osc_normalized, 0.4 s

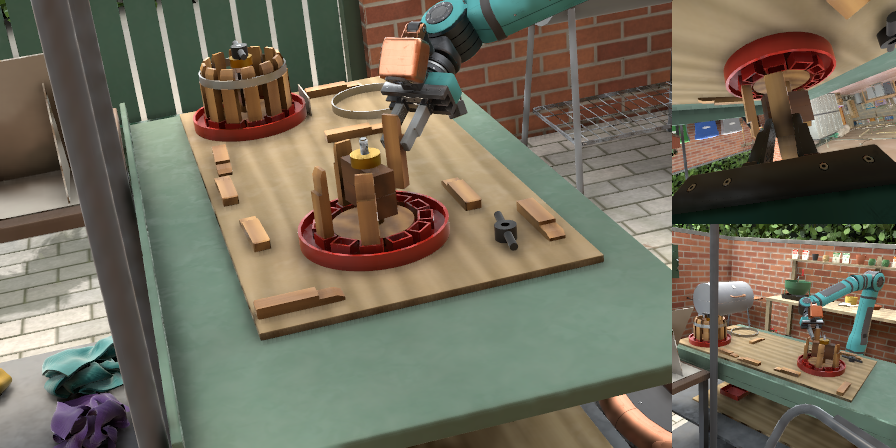R 596 101 127, 42 76 -49, -87 49 1, 25. Base. Camera 521 1639 711, 11 -90 -42, -99 -6 -12

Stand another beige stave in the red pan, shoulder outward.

[0.012, 0.026, -0.020, 0.000, -0.010, -0.002, 1.00, 0.000, 0.000, 0.000]
